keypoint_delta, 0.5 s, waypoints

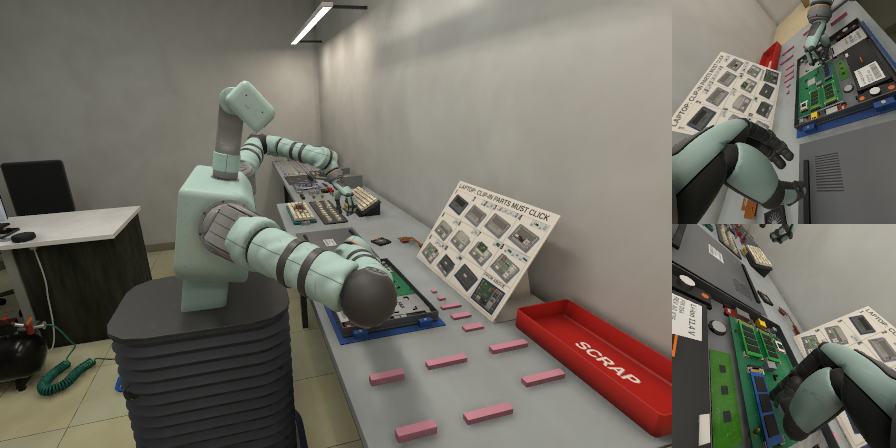R 90 490 914, 13 97 22, 50 -26 83, 0, tips 18 37 67, 15 39 104, 5 37 63. L 19 373 1238, 0 100 1, -75 -1 66, 26, tips 13 -20 104, 18 -59 105, 4 -59 105. Base. Camera 534, -1 32 95, 100 3 0

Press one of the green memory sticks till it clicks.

R485495563501501500501501500t500500500i500500500m500500501 L498499500497500502504500496t500500500i500500500m499500500 B500500500
